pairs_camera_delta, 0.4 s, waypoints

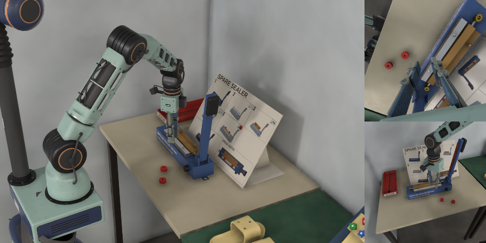R -36 51 2045, 1 86 50, 30 -48 82, 28. Camera 1979, 0 -87 -50

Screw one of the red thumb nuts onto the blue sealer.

position x=-20 y=+30 z=-52 rotation rx=-0.2 ry=-37.0 rz=-21.4
